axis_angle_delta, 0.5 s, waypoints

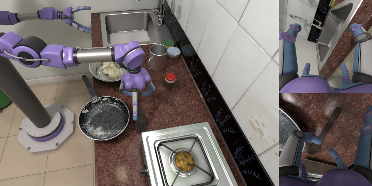R 760 -534 905, 9 -5 -99, 92 -38 10, 40, tips 0 -30 163, 145 0 159, 0 30 163, -145 0 159. L 617 284 905, 96 -21 -20, -27 -91 -32, 195, tips 0 110 179, 110 0 179, 0 -110 179, -110 0 179. Camera 581 -1064 1634, 20 59 -78, 95 -31 2

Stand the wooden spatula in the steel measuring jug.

right position: -0.8 -0.5 -8.2; rotation: -0.98 -0.18 -0.06 0.1; gripper: 4.0; thumb: 0.0 0.0 0.0; index: 0.1 0.0 -0.1; middle: 0.0 0.0 0.0; ring: -0.1 0.0 -0.1
